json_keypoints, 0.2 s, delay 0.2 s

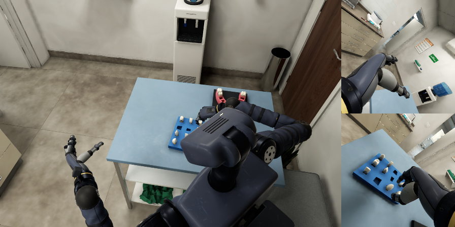R 430 -363 952, 14 0 -99, 77 63 11, 22, tips 15 21 124, 15 72 125, 6 44 74, -10 40 66, -22 39 59. L 510 217 1228, 58 -81 -5, -81 -58 5, 96, tips 15 12 123, 21 -106 124, 4 -106 125, -13 -107 122, -28 -104 102. Base. Camera -101 321 1997, 50 -43 -75, -64 -77 1
{"right": {"points": [412.9, -363.4, 1070.9, 413.4, -376.5, 949.8, 445.7, -350.3, 954.3], "thumb": [15.3, 21.1, 124.2], "index": [15.0, 72.3, 125.5], "middle": [6.5, 43.5, 74.0], "ring": [-9.7, 39.9, 65.9], "little": [-21.6, 39.4, 59.4]}, "left": {"points": [440.8, 314.6, 1234.5, 463.2, 183.3, 1231.3, 557.4, 250.7, 1225.6], "thumb": [15.1, 12.0, 123.1], "index": [21.1, -105.6, 124.2], "middle": [4.0, -106.2, 125.3], "ring": [-12.6, -106.9, 121.5], "little": [-28.1, -104.4, 102.2]}, "base": [0.0, 0.0, 0.000]}

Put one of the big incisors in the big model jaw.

{"right": {"points": [377.8, -290.6, 1062.5, 376.1, -293.7, 940.8, 409.8, -270.1, 946.8], "thumb": [15.4, 21.2, 124.3], "index": [14.8, 72.1, 125.5], "middle": [6.1, 43.5, 73.7], "ring": [-9.8, 39.9, 65.8], "little": [-21.2, 39.4, 58.8]}, "left": {"points": [440.8, 314.7, 1234.4, 463.2, 183.4, 1231.2, 557.4, 250.8, 1225.6]}}
